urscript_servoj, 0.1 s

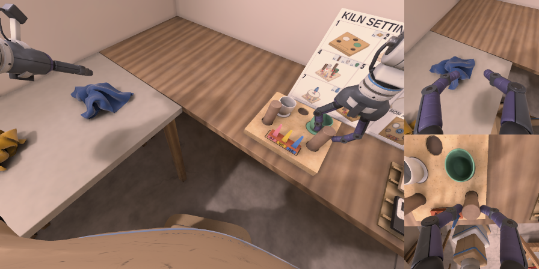R joints 122 32 -123 98 -69 22 -82, 422 -275 97, 1 1 -100, -57 -82 -2, 32, tips 0 -25 146, 0 24 147. L joints 140 82 -108 141 -78 -12 -123, 407 401 214, 72 -2 -69, -2 -100 0, 46, tips 0 32 146, 0 -31 146. Torso joints 441. Base. Camera 95 16 478, 55 10 -83, 18 -98 0
servoj([2.1316, 0.5499, -2.1528, 1.7139, -1.2006, 0.3906, -1.4266]) # right
rq_move(189) # right
set_thumb([0.000, -0.025, 0.146]) # right
set_index([0.000, 0.024, 0.147]) # right
servoj([2.4464, 1.4322, -1.8892, 2.4596, -1.3695, -0.2139, -2.1534]) # left
rq_move(162) # left
set_thumb([0.000, 0.032, 0.146]) # left
set_index([0.000, -0.031, 0.146]) # left
set_torso([0.441])
set_base([0.000, 0.000, 0.0000])

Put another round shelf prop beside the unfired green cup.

servoj([2.1316, 0.5516, -2.1522, 1.7168, -1.2001, 0.3896, -1.4253]) # right
rq_move(158) # right
set_thumb([0.000, -0.033, 0.146]) # right
set_index([0.000, 0.032, 0.146]) # right
servoj([2.4696, 0.9836, -1.9792, 2.4836, -1.4587, -0.2606, -1.5163]) # left
rq_move(159) # left
set_index([0.000, -0.032, 0.146]) # left
set_base([0.000, 0.000, 0.0007])
